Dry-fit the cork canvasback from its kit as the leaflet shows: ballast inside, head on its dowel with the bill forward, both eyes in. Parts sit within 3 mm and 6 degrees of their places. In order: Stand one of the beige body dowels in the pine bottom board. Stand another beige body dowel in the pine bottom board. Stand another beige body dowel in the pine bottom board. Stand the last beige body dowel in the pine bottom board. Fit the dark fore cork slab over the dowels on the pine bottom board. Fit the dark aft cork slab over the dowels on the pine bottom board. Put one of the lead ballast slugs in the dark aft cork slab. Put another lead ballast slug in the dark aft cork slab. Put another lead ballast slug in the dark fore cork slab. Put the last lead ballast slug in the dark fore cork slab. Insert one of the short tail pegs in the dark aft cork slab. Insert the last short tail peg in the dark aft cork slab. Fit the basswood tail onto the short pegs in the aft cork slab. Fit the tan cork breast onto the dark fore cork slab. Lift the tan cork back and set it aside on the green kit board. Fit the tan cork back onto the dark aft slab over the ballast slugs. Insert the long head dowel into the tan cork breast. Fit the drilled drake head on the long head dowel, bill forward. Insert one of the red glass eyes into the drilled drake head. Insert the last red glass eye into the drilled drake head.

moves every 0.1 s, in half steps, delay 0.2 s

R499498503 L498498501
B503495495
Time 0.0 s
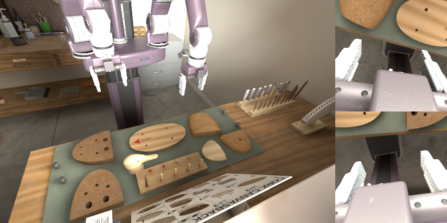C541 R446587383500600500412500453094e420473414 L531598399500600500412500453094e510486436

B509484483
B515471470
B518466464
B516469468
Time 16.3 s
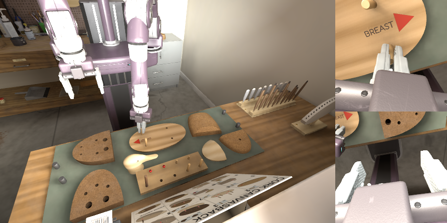C541 R427587369500600500407500462094e405473403 L473649379498599487401500514022e475526406

hold
hold
hold
hold
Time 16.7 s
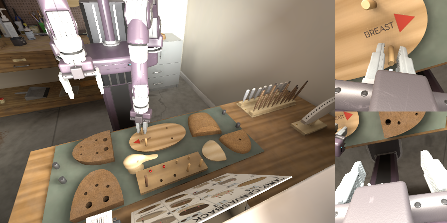C541 R427587369500600500407500462094e405473403 L473649378498599487401500514023e475526406

hold
L498476501498500501511
L498454501
L502446499
L511448492500498500500
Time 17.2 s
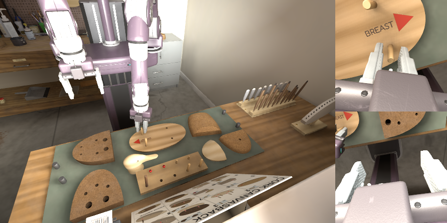C541 R427587369500600500407500462094e405473403 L473645378498599486401500514034e475522408

Re500502500 L536466469502492499500e523464458
Re500502500 L558482448502484499500e538482436
L573494433500480500500
L578496430500478500500
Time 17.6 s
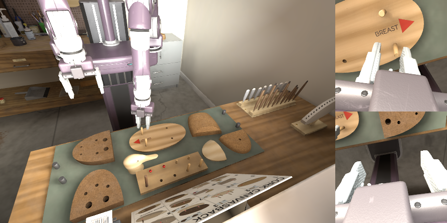C541 R427587369500600500407500462094e405473403 L480637372499599486400500508034e479514401

L581496431499478498500
L581496431499478498500
L580496429499478498500
L580496429499476498500
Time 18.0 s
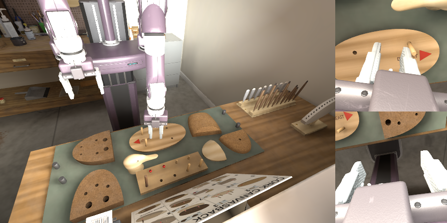C541 R427587369500600500407500462094e405473403 L497636357500599487400499493034e490516393

L580496429499476498500
L580494429499478498500
L578494430499478498500
L572494436499480498500
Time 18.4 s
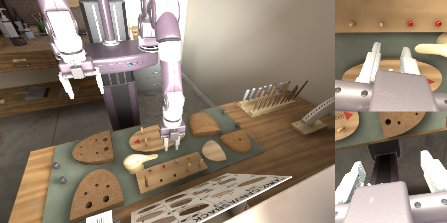C541 R427587369500600500407500462094e405473403 L514636342502599487403499476034e499524390

L560496447498484496500
L545496462496488497500
L524496480497492499500
hold
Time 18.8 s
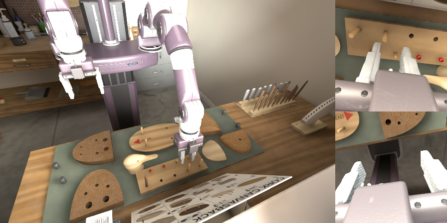C541 R427587369500600500407500462094e405473403 L527635331504599488406500465034e504534387

hold
L498498501
L500502500
L502518504499500498500
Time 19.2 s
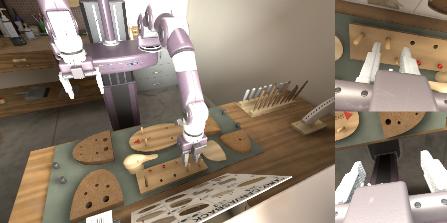C541 R427587369500600500407500462094e405473403 L528635330505599487407500463034e505534387

Re501502497 L505536509e505524493
L504544507
L502544504
L499538503
